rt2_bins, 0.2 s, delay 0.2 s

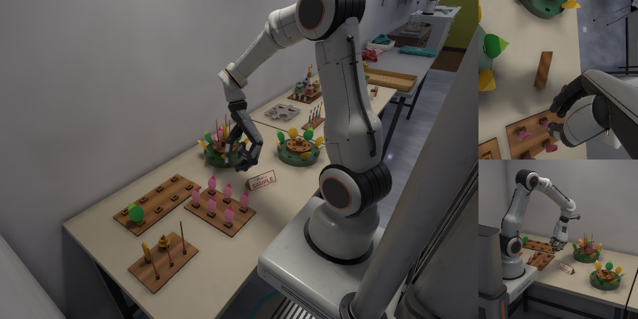R 480 -72 137, 11 57 -82, -72 -52 -46, 20, tips 21 46 176, 34 87 178, 9 87 178, -14 57 94, -30 56 85. Base. Camera -41 508 698, 53 -62 -57, -76 -65 -1

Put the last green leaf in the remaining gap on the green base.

0 144 157 128 130 128 178 218 128 128 128 128 128 128 128 128 128 128 128 128 128 128 128 128 128 128
